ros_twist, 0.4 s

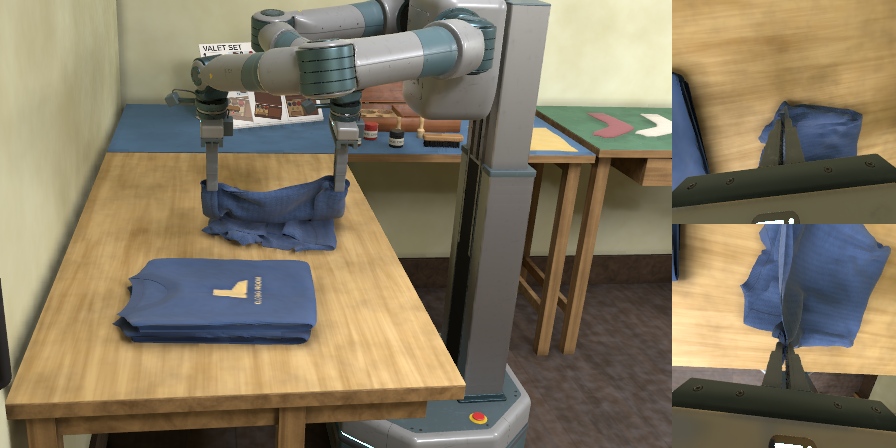R 334 195 127, 0 -14 -99, -1 -99 14, 7. L 622 193 128, 0 -14 -99, -1 -99 14, 4. Base. Camera 638 1882 710, -16 -91 -37, -99 16 5

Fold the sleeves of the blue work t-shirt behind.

right_twist: {linear: {x: 0.001, y: -0.019, z: 0.020}, angular: {x: 0.00, y: 0.00, z: 0.00}}
right_gripper: {position: 0.007}
left_twist: {linear: {x: -0.002, y: -0.017, z: 0.020}, angular: {x: 0.00, y: 0.00, z: 0.00}}
left_gripper: {position: 0.006}
cmd_vel: {linear: {x: 0.000, y: 0.000}, angular: {z: 0.000}}
